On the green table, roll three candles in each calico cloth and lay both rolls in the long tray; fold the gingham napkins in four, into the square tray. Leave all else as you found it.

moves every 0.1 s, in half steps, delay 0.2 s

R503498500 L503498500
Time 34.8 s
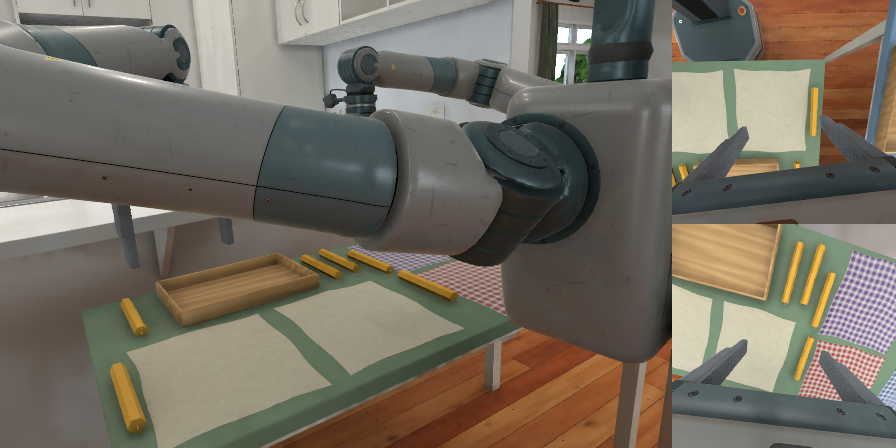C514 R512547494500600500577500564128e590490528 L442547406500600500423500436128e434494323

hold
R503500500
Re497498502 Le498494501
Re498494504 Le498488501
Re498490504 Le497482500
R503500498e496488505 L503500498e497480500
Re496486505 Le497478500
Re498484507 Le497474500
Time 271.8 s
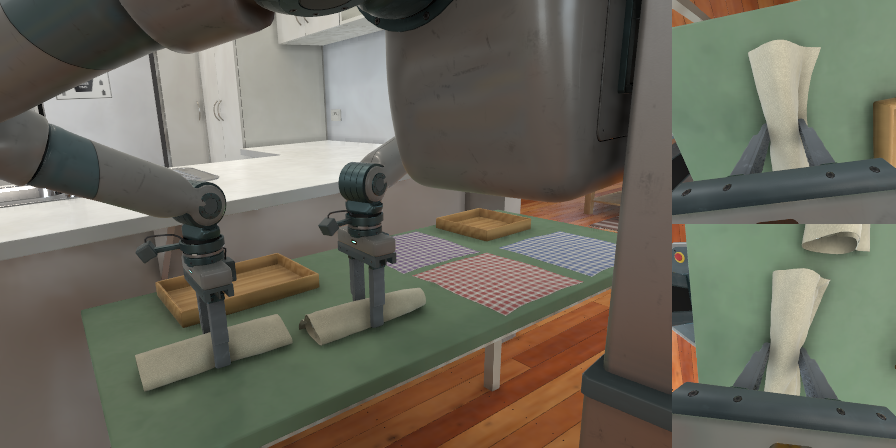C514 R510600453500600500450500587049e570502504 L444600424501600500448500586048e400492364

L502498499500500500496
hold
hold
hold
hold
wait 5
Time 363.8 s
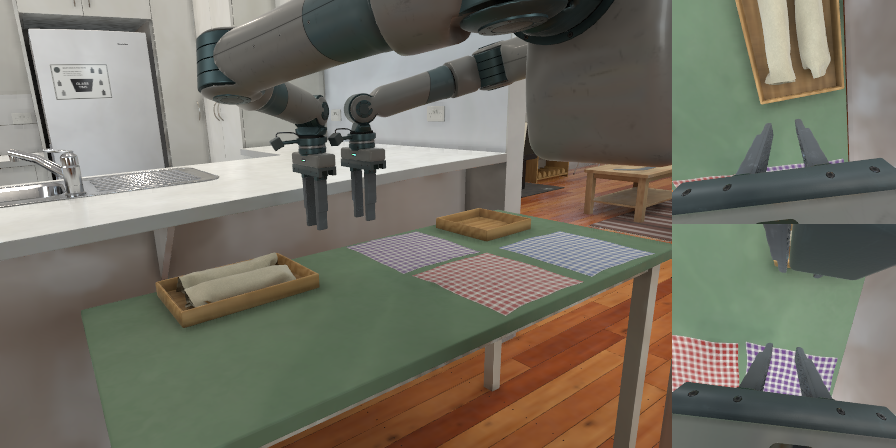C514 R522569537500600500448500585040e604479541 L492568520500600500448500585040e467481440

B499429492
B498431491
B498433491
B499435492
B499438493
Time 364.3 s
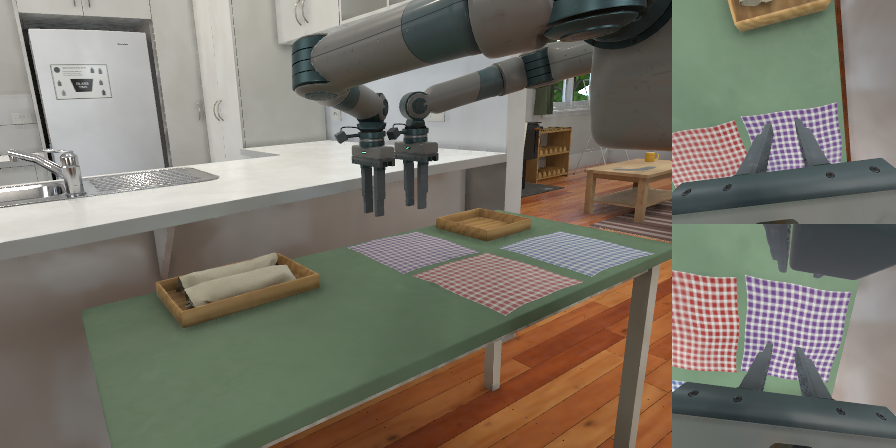C514 R555569559500600500450500587040e634479559 L525568544500600500451500587040e494481462

B499442493
B499447493
B499452494
B499458495
B500464496
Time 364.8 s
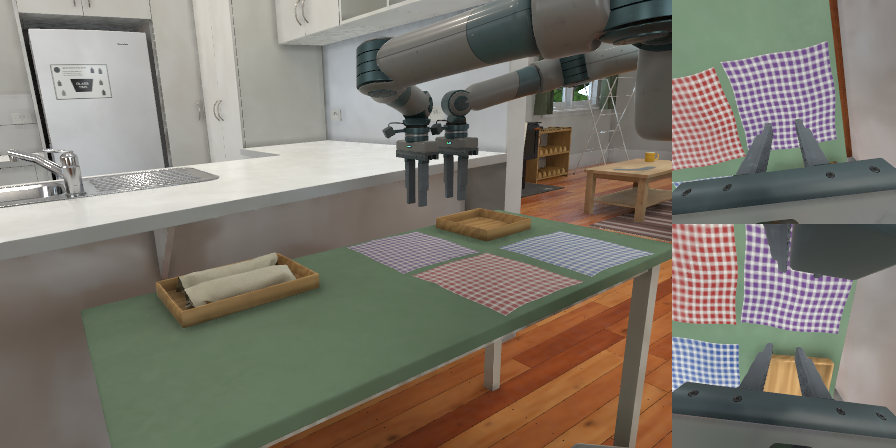C514 R588569581500600500453500588040e671479580 L558568566500600500453500588040e528481488

B500470496
B499477497
B499484498
B500491499
hold
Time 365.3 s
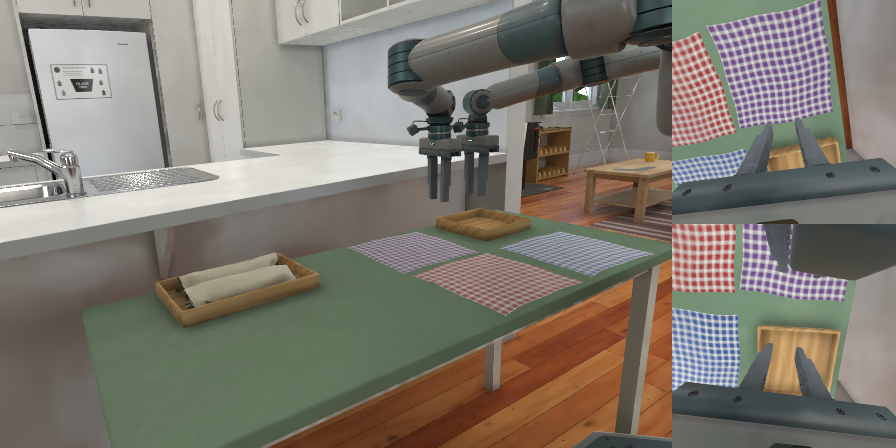C514 R603569590500600500454500589040e686479588 L572568575500600500454500589040e542481497

hold
hold
hold
hold
R496500495 L492500493
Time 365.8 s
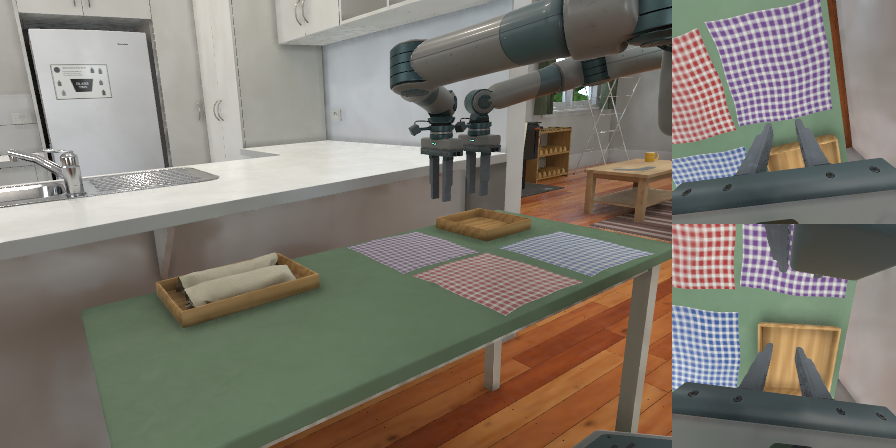C514 R603568590500600500454500589040e686479589 L572568576500600500454500589040e542481498

R488504491 L482504486
R474510485500498500500 L462510476500498500500
R463514480500498500497 L446516465500498500497
R452520476 L428520454500496500500
R443526470500496500500 L415526446
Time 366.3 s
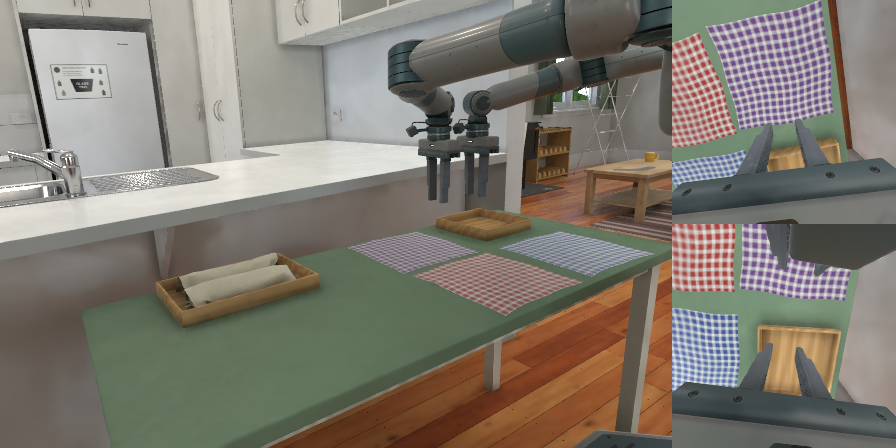C514 R600570589500600500453501589037e683481587 L568570573500600500454500589037e539482494

R438530467 L406530441500496500500e455512439
R434534465501496502497 L401534437500496500497e456512438
R431536464 L401536437e460514440
R434538465501496502500 L402538439500496500500e465518439
R438540467 L410540443
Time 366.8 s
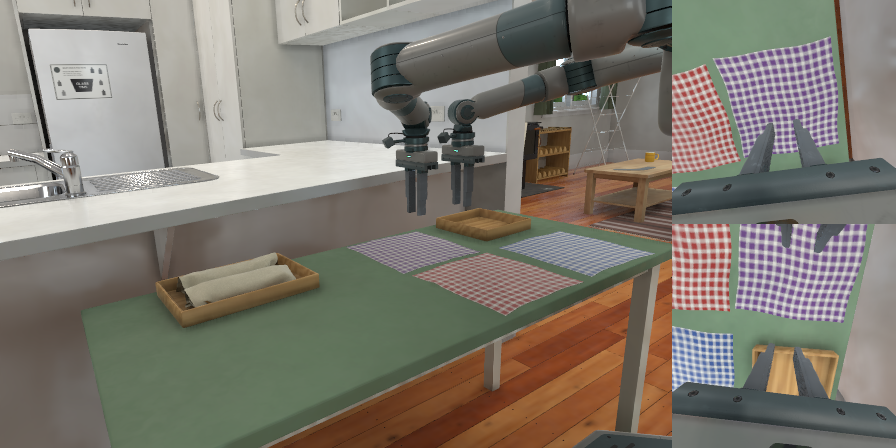C514 R589576583501600499452501588034e672485582 L550576562500600500452500588034e531484484

R443540470 L416540448498496501500
R454540475501498502500 L433538457
R463538480 L448538467
R474540485 L465538476
R480542487 L477542482
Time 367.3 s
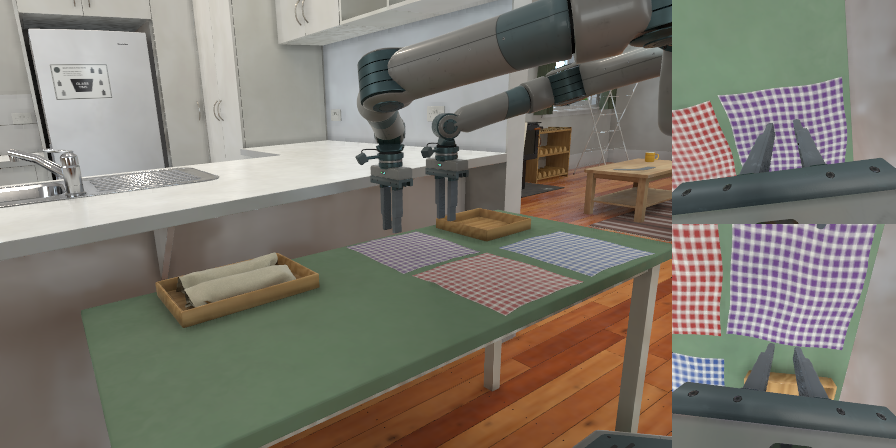C514 R575585577500600500450501587034e657493571 L532585551500600500450500586034e524488471

R487544490 L483544488
R490544490e473530468 L488544491
R492542493e474524469 L492542493
R495536494 L496536495
R500528497 L498528497
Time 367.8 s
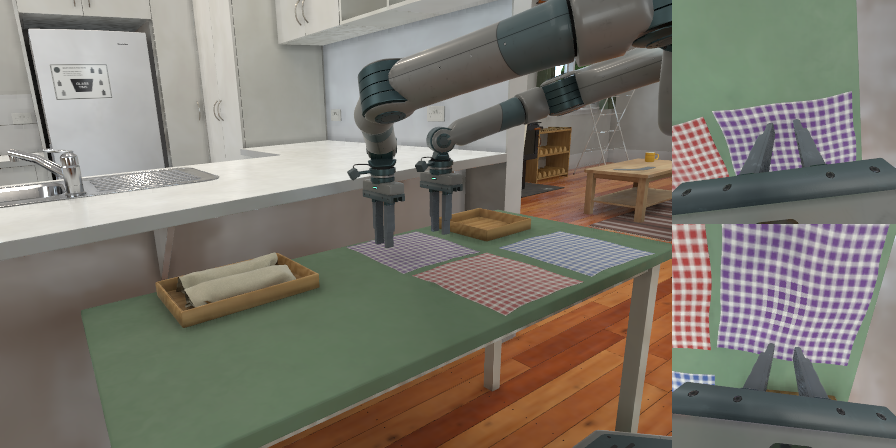C514 R572595574500600500450500586034e652498565 L528595549500600500450500586034e525494470

R500522497 L500522497
R502514499 L502514499
R502510499 L503508500
L503504500
hold
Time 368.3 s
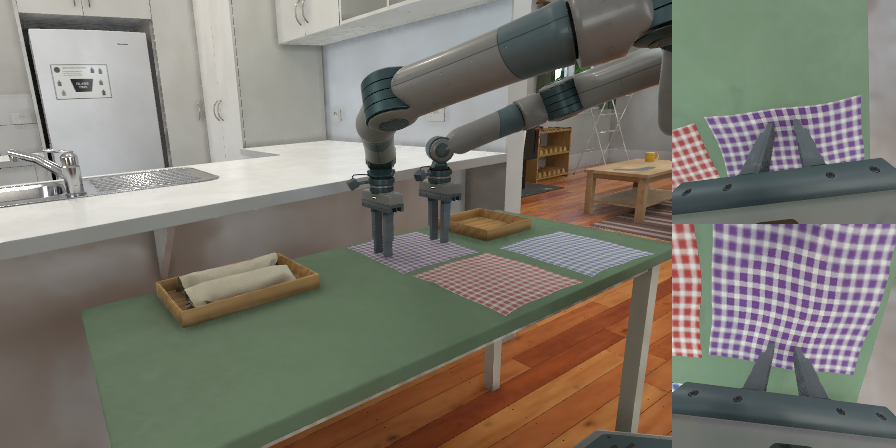C514 R571600574500600500450500586034e651501563 L527599548500600500450500586034e526496471

hold
R504498499
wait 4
R504496499
hold
hold
hold
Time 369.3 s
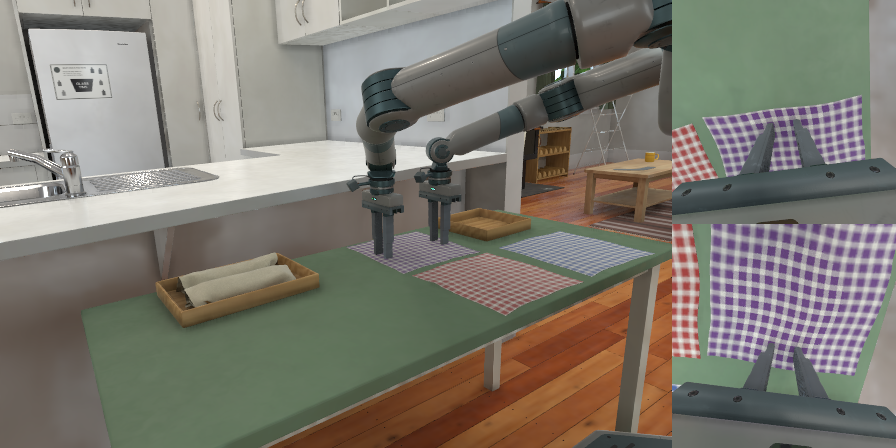C514 R571600574500600500450500586034e651502563 L527600548500600500450500586034e526497471

R504498499
R504500499 L502500499
R504504499
R504506499 L502502499
R503506498500500500492 L503504500500500500492
hold
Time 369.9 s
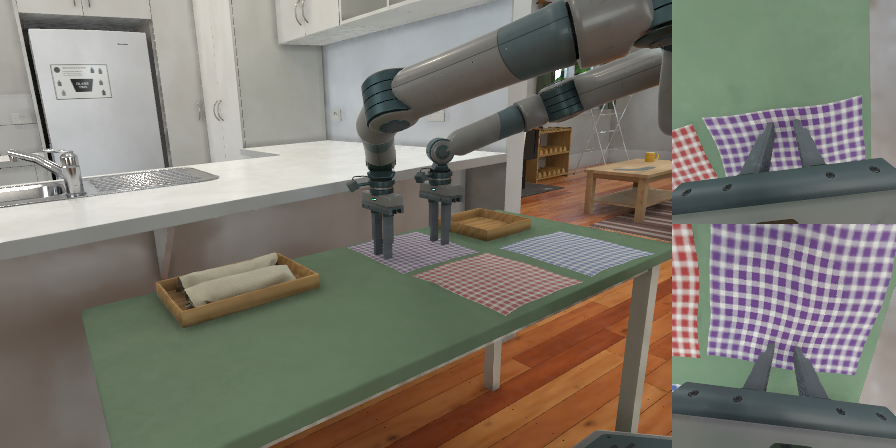C514 R572600574500600500450500587034e651502563 L527600548500600500450500586034e526497471

hold
L503502498
R502504499500500500490 L503504498500500500490
R503504498500500500490 L503504498500500500490
R503504498500500500496 L503504498500500500496
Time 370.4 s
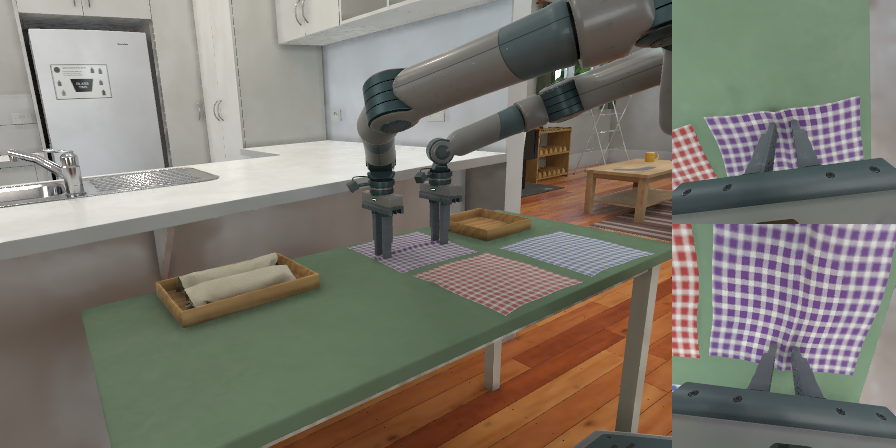C514 R571600574500600500450500587016e650502562 L527600549500600500450500586017e527497471

hold
hold
L503502498
R504504499500500500494 L503502498500500500494
R504504499500500500494 L503504498500500500494
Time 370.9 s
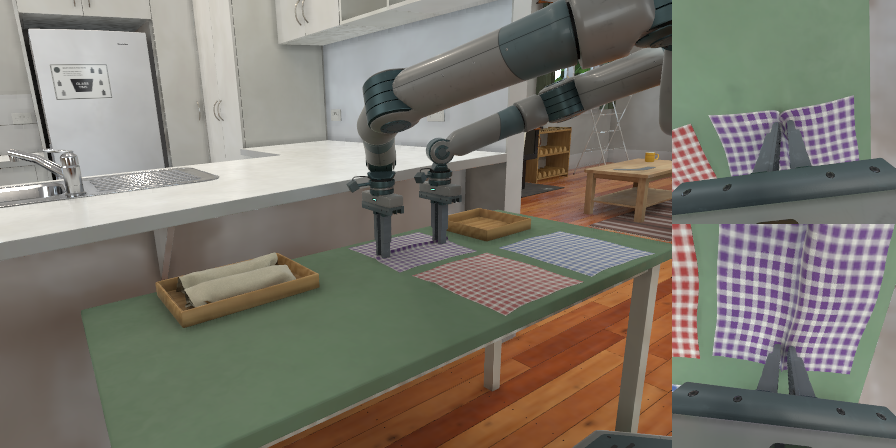C514 R571600574500600500450500587013e650502562 L527600549500600500450500586013e527497471

R504504499500500500495
hold
L502502496
hold
L502504496500500500495
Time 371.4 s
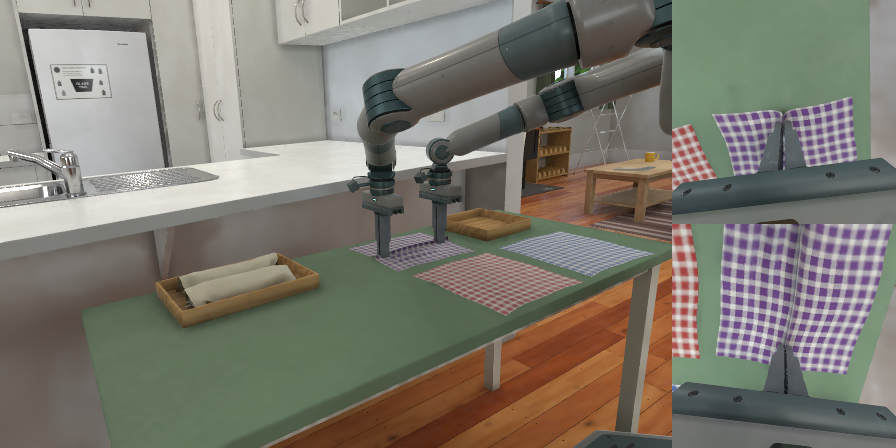C514 R571600574500600500450500587002e650502562 L527600549500600500450500586005e527497471

hold
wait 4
R503498500 L502496499
R503490500501498502500 L500488500501500502500
R501474504504498502500 L498474501
R499458506505498504500 L496458505505500504500
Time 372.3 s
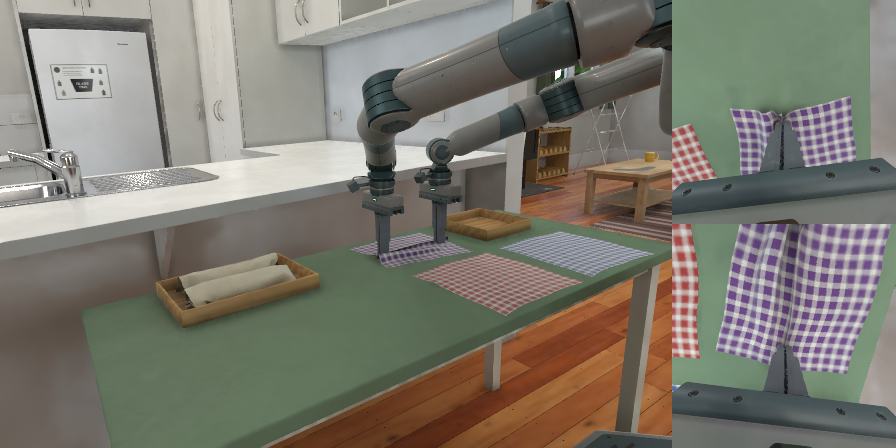C514 R571600574500600500450500587002e650502563 L527600549500600500450500586002e526497471

R498444507506500505500 L498446507506500505500
R498438507506500505500 L496438508506500505500
R497438510508500504500 L496436511506500505500
R495438514508500504500 L494438512508500504500
R494438515509500506500 L491438514509500506500
